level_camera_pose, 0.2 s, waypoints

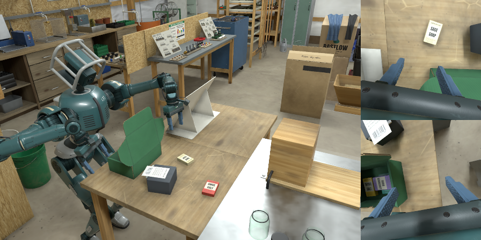R -401 748 1051, 37 93 2, -44 19 -88, 101. L -53 718 1328, 10 99 -10, -65 -2 -76, 69. Base. Camera 1696, -2 46 89, 100 4 0
R400687513537593502456519412101 L487679582510599490435498424069 B500500500

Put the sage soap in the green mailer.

L493691573510599489433499426069
